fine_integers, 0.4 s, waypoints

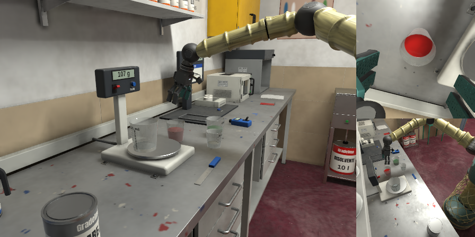R 800 -746 204, 29 -6 -95, 20 98 0, 112. Camera 431 423 440, 29 -92 -26, -95 -30 -1
80022,-74612,20366,2866,28226,-434,11198

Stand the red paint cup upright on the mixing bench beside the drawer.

80081,-74474,20293,2865,28247,-444,11200
